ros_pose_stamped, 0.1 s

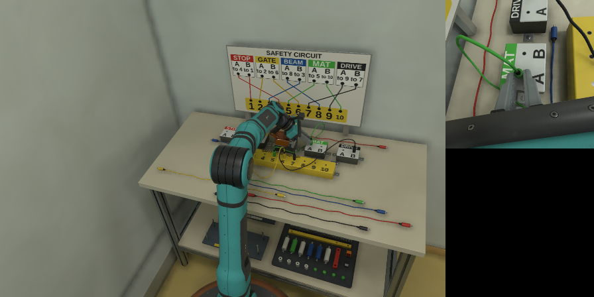R 793 -100 71, 18 -68 -71, -97 -26 0, 13. Base. Camera -440 -353 1150, 66 38 -66, 39 -91 -14
pose: {position: {x: 0.7929, y: -0.1002, z: 0.0709}, orientation: {x: 0.734, y: -0.563, z: 0.301, w: 0.230}}
gripper: {position: 0.0126}
base: {forward: 0.0000, left: 0.0000, turn_left: 0.000}

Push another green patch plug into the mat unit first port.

pose: {position: {x: 0.7927, y: -0.1004, z: 0.0578}, orientation: {x: 0.736, y: -0.564, z: 0.297, w: 0.227}}
gripper: {position: 0.0000}
base: {forward: 0.0002, left: 0.0000, turn_left: 0.000}
